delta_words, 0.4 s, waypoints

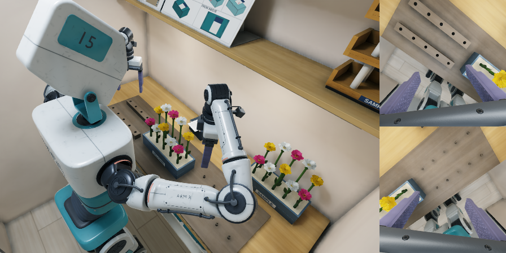R 113 628 539, 0 100 0, -8 0 -100, 100. L -240 652 948, 0 100 0, 100 0 -8, 100. Base. Camera 945, 6 68 73, 100 -9 0

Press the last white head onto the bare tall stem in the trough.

done
